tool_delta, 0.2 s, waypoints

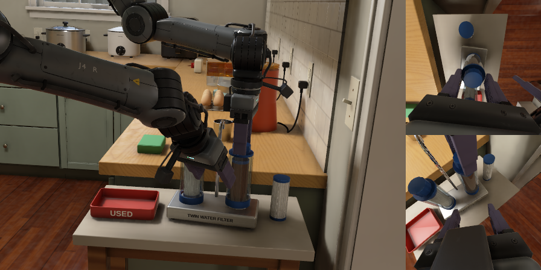R 39 351 886, 36 75 55, 83 0 -55, 66. L 103 313 985, 0 100 0, -25 0 -97, 53. Base. Camera 497, 1 28 96, 100 -4 0

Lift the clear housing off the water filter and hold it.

R500500500 L500500500500500500478 B500500500
